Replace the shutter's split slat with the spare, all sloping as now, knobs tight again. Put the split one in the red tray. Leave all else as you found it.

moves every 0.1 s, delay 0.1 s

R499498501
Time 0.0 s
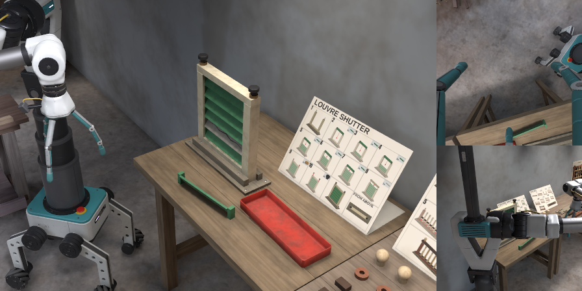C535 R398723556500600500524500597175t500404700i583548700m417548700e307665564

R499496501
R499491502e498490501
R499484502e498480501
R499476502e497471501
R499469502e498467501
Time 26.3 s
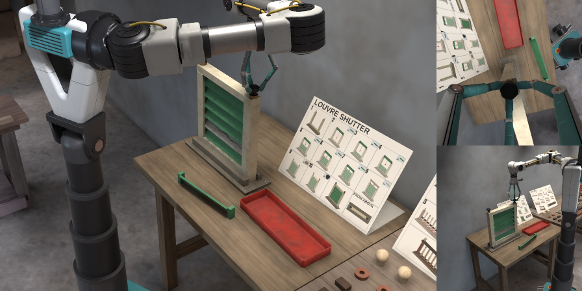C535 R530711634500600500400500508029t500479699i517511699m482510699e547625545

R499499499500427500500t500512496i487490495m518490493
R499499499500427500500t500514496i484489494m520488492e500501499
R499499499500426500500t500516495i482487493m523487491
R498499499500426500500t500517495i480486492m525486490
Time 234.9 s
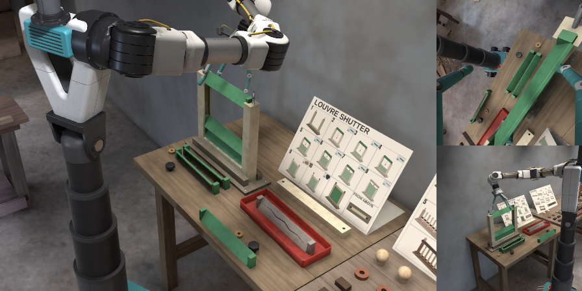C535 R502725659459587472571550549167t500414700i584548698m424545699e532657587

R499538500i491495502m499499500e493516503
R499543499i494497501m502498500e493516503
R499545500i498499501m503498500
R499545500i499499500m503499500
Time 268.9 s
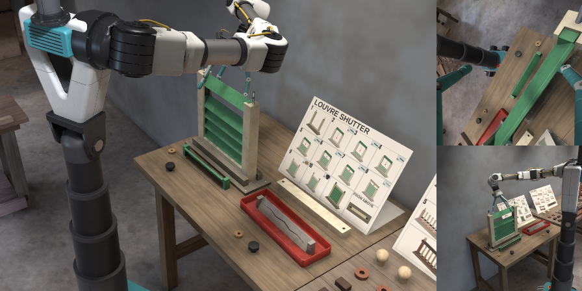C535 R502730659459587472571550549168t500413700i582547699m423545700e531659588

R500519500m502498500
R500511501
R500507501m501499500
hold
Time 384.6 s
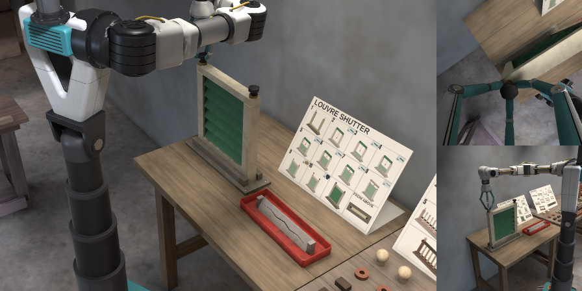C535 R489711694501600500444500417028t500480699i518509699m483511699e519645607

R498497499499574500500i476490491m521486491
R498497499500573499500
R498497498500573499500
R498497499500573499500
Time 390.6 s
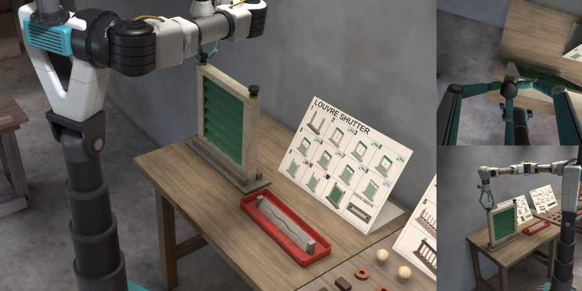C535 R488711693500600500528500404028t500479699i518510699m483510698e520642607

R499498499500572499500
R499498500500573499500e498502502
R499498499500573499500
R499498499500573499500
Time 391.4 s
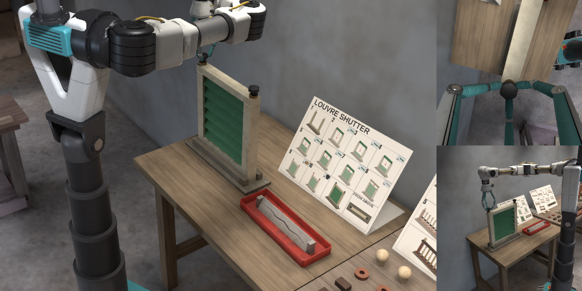C535 R488711694500600499403500476029t500479698i517511699m482510698e519645607

R498498499500573499500
R499498498500573499500e499503501
R499498498500573499500m521487492
R498498498499573500500
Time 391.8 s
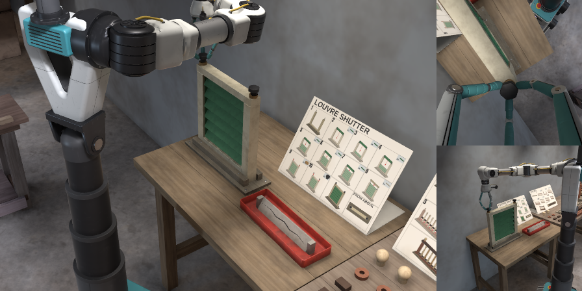C535 R488711694500600499417500556028t500479698i517511699m482510698e519647607

R498498498500573500500
R498498498500573500500
R498498498500573499500e499506500
R498498498499574499500
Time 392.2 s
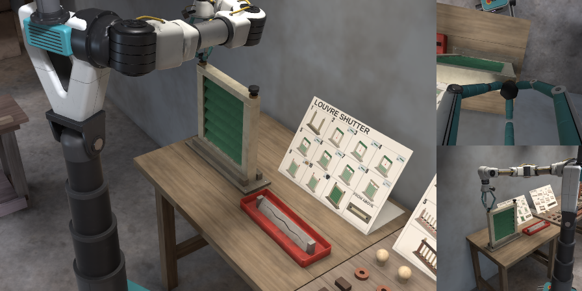C535 R489711694499600500485500599028t500479698i517511699m483511698e519649607

R498498498499574500500
R498498498499573500500e498506501
R498498499500573500500
R497498499500573499500i477486491m520485492
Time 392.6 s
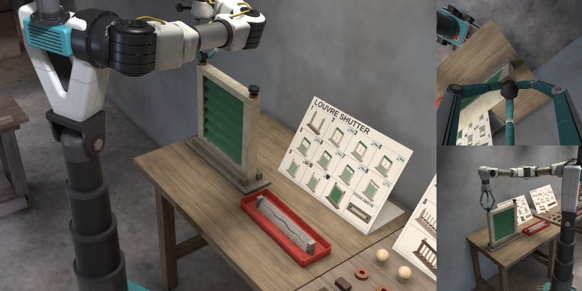C535 R489711693499600500564501577028t500480698i518511699m483511698e518651607

R497498499500573499500
R497497499499573499500t500514496i479488492m517486493e497506500
R497498499500573500500t500516495i477486491m520485492
R498498499500573500500t500515496i479488492m517487493
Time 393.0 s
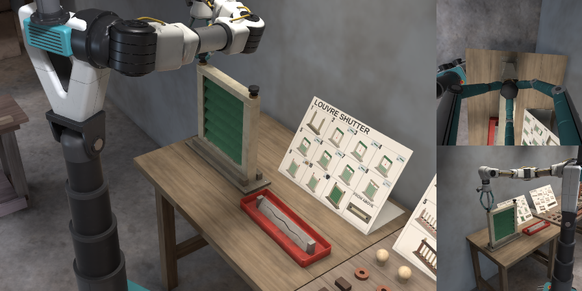C535 R489711693500600500600500505028t500479698i518511699m483510698e518654607

R498498499500561500500t500508498i489494497m509493497
R498498499500539500500t500501500i500500501m500501500
R498499499500506500500t500499500i501501500m499501500
R498499499500472500500i501501500m499501500
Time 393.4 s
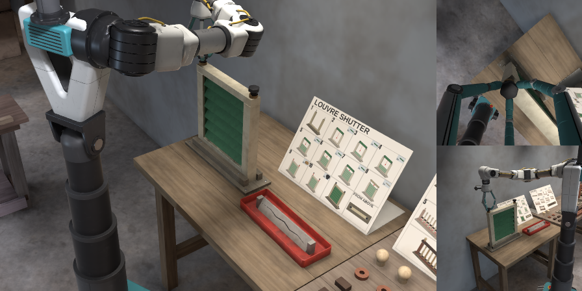C535 R489711693500600500579501439030t500478699i519511699m483511699e517656607

R498499499500446500500t500498499i501501499m498500500e503490500
R498499500500433500500t500498500i502501500m498501500
R499499500500428500500t500497500m498501500
R499499500500428500500t500499500i501500500
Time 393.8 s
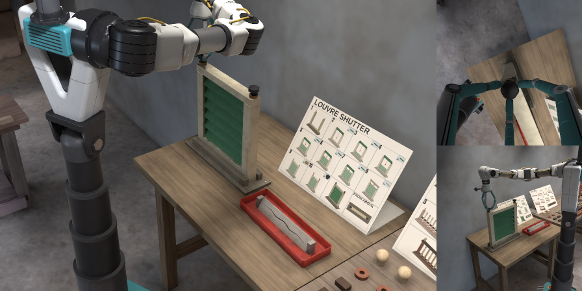C535 R488711693499600500598501479035t500476698i521513699m481512699e517654607

R499499500500427501500t500499500i502501500m497501500e503490499
R499499499500427501500t500499501
R499498500500427501500t500498501i502501500m497501501
R498499499500427501500t500498501
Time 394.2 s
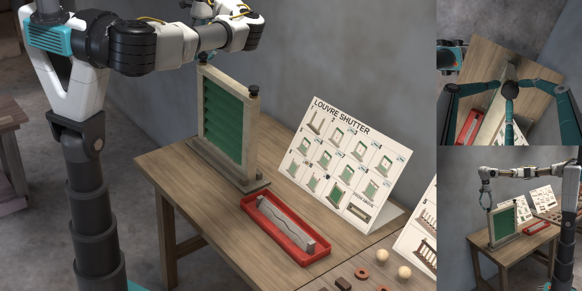C535 R488711693499600500581501558040t500474699i523514699m478513699e518651607

R498499500500427501500
R498499500501427500500e501492501
R498498500501427500500
R498498499501427500500
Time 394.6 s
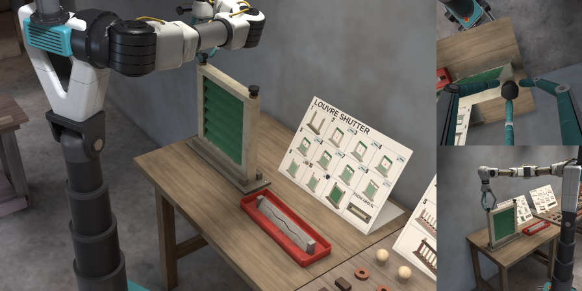C535 R488711693499600499512501599043t500472700i524514699m476514700e518649607

R498499499500427501500
R498499499500427500500e500493502
R499499500500427500500
R498498500500427500500
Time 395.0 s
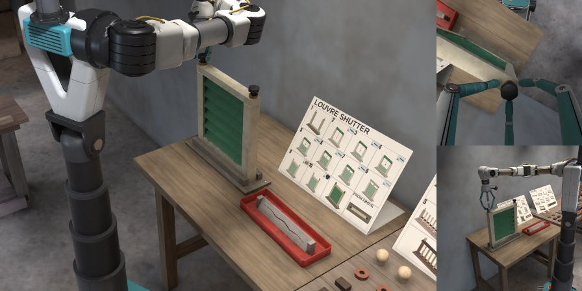C535 R488711693499600499435500576043t500472700i524514699m476514700e519647607

R498499499500427500500
R498499499500426500500
R498499499500426500500e501494500
R499499500500427501500
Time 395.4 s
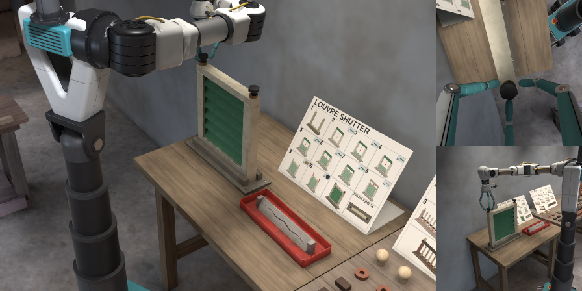C535 R488711693500600499400500502043t500472700i524514699m476514700e519645607

R499499500500427501500
R499499500500427501500
R498499499501427500500e502496499
R498498499501427500500
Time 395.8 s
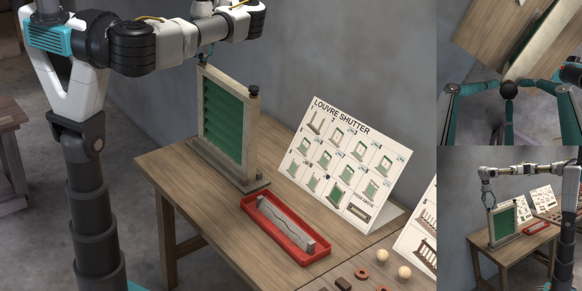C535 R489711693500600499431499428043t500472700i524514699m476514700e519644607

R498498499501427500500t500505500i496498500m505497500
R498499499500427501500
R499499499500439500500t500505500i496498500m505497500e501496500
R499499499500461500500t500501500i496498500m504498500
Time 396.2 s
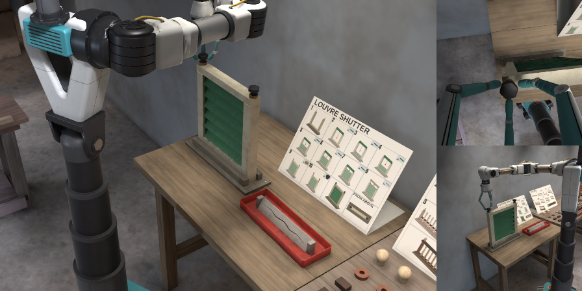C535 R488711693500600500507500400036t500476700i522513699m480512700e520643607

Ri500499500m501500500
Rt500508498i492495498m509495497
Rt500514496i485491495m516491494
Rt500519494i479488492m521488492
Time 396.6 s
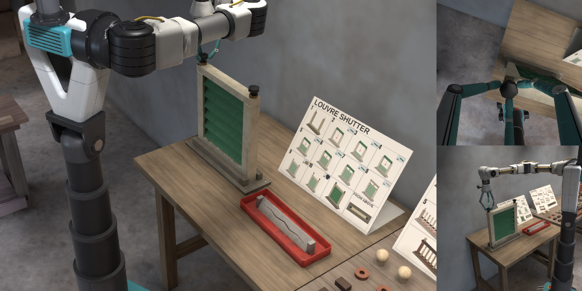C535 R488711693500600500540500408031t500477700i519511699m482510700e520642607

R498498500500504500500i480488492m521488492
R498498499500523500500
R498498499500546500500t500518494i479487492m521487491
R499498499500563499500
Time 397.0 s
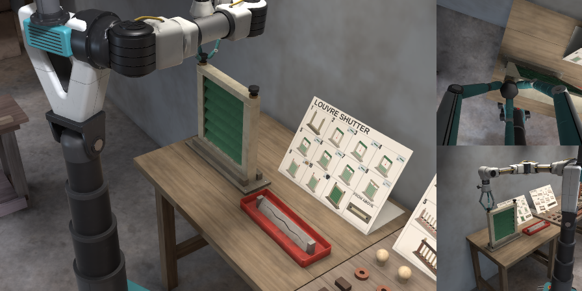C535 R488711693500600500534500406028t500479699i518511699m484510699e520642607

R499498499500570499500e498503502
R499498499500572499500
R499498499500573499500t500519494i478487491m522486491
R499498499500573500500e498504502
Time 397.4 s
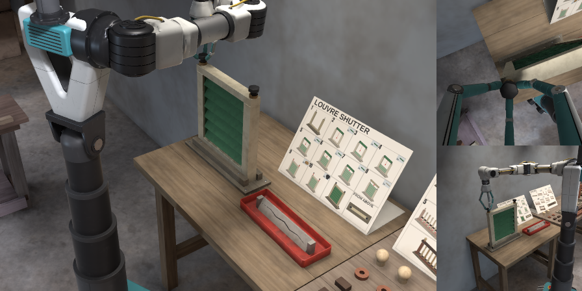C535 R488711693501600500462500408028t500479699i518510699m484510699e519643607

R499498499500573500500
R499498499500573499500
R499498498499574499500e498504501
R499498498499574499500
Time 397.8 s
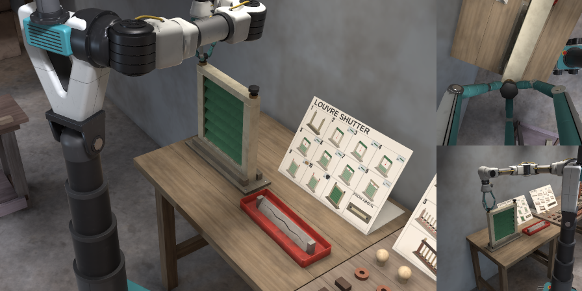C535 R488711694500600500406500466028t500479699i518511699m483510699e519645607

R499498498499574500500
R499498498500573500500e499503501
R498498498500573499500
R498498497499573499500
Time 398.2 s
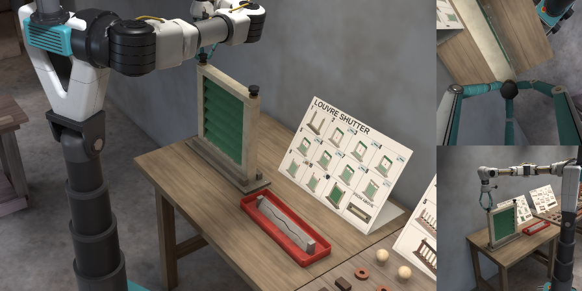C535 R489711694500600499412500547028t500479699i518511699m483510699e519646607

R498498498499573500500t500518494m522484490
R498498498499573500500e499504500
R498498498500573500500
R497498498500573499500
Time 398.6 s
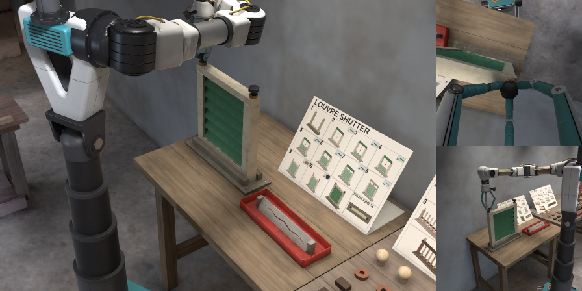C535 R489711694499600499475501597028t500479699i518511699m483510699e519648607

R497498498499574499500
R497498498499574500500
R497498498500573500500e498507501
R497498498500573500500
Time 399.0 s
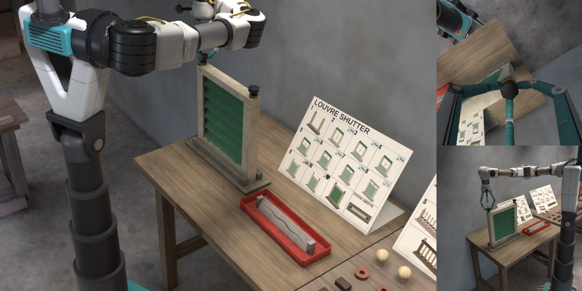C535 R489711694499600500555501583028t500479699i518511699m483510699e518650607

R497497499500573499500
R497497499500573500500
R497497499500573499500e497507501
R497498499500573500500
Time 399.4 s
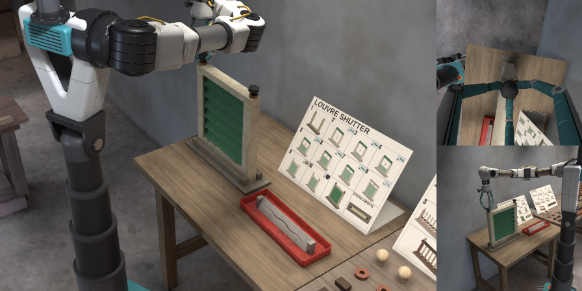C535 R489711693499600500599501515028t500479699i518511699m484510699e518653607

R497497499500570500500t500513496i483489494m516488494
R498498499500550500500t500505499i494496498m505496498
R498498499500528500500t500499500i501500500m499500500
Rt500499500i501501500m499501500
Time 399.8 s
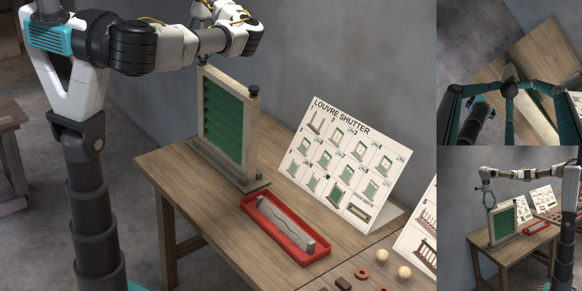C535 R489711693500600501582501442029t500479699i519511699m483510699e517656607

R498499500t500499500i501501500m498501500
Rt500498500i501501500m498501500
Rt500495500i503503500m495502500
Rm495502500
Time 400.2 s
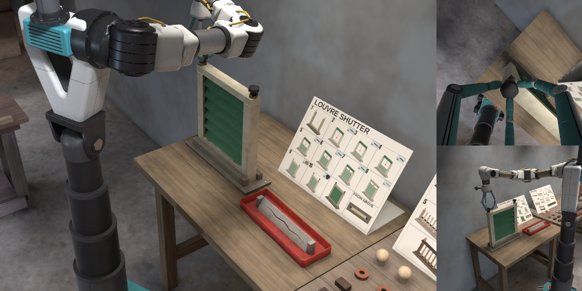C535 R488711693500600501576501435034t500477699i521512699m481512699e517657607

hold
Ri501500500m498501500
R498499499500496500500
R498499499500478500500
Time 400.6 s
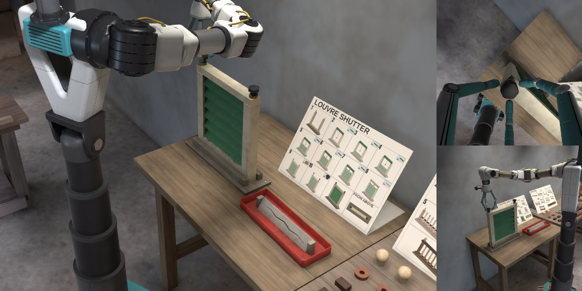C535 R488711693500600501576501435043t500472699i524514699m476514699e516657607

R499498499500458500500e503491500
R499498500500442500500
R499498500500435500500
R499499499500433500500
